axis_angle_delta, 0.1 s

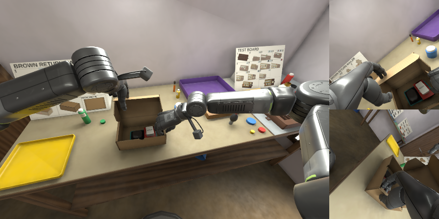R 457 -109 66, 29 -2 -96, 5 100 0, 4, tips 15 37 124, 25 56 125, 7 56 124, -10 43 56, -22 42 51. L 502 37 236, 10 0 -99, -99 5 -10, 48, tips 15 -16 124, 24 -80 125, 6 -78 126, -9 -40 66, -21 -39 59. Base. Camera 116 -21 541, 70 -18 -69, -23 -97 2

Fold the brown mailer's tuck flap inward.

right position: 0.0 0.0 -0.1; rotation: -0.49 0.54 0.69 0.1; gripper: 0.0; thumb: 0.4 3.1 -1.5; index: -0.3 -1.4 -0.6; middle: -0.2 -1.4 -0.8; ring: 0.0 0.0 0.0; little: 0.0 0.0 0.0
left position: 0.2 0.0 1.0; rotation: -0.03 1.00 0.00 3.7; gripper: 5.1; thumb: 0.0 0.2 0.0; index: 0.0 0.0 0.0; middle: 0.1 -0.2 -0.1; ring: 0.0 0.0 0.0; little: 0.0 0.0 0.0
base: 0.0 0.0 0.0
